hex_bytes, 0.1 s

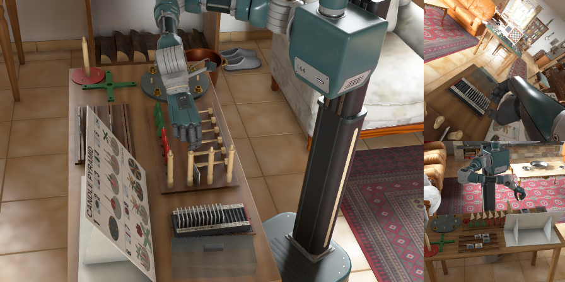R -8 925 1132, 5 100 -5, 33 -7 -94, 15, tips 15 32 124, 24 62 125, 6 62 125, -10 40 66, -21 39 59. Base. Camera 1155, 3 63 78, 100 -5 0

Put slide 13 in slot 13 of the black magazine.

7E97C17F67EC81D8ECD5F800800800800800800800800800800800800800800800800800800
